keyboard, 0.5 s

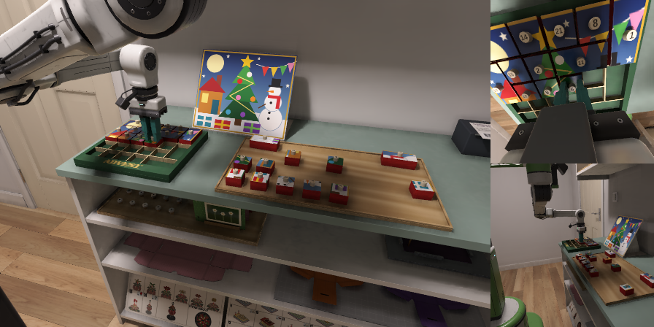R -279 413 830, 0 100 -1, 96 0 -27, 18. Base. Camera 467, 0 52 85, 100 0 0

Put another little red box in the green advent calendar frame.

> d16 r28 s8 q1 z12
